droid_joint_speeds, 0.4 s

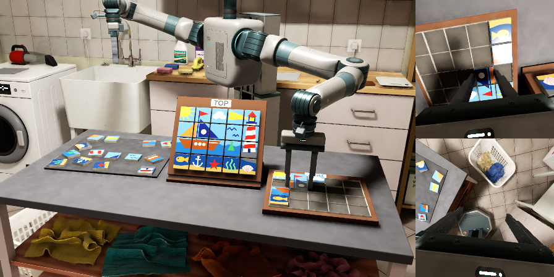R joints 115 53 -95 115 -70 97 -96, 508 -278 301, 0 0 -100, -35 -94 0, 128. L joints 111 109 -116 94 83 -84 34, 288 765 38, 0 0 -100, 74 -67 0, 60. Torso joints 673. Base. Camera 1128 1608 610, -48 -81 -35, -86 51 0

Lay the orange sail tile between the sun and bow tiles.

[0.01, 0.00, 0.00, -0.01, 0.01, 0.01, 0.00, 0.00, 0.04, -0.11, 0.09, -0.08, 0.04, -0.13, -0.06, 0.53, -0.007, 0.000, 0.000, 0.000]
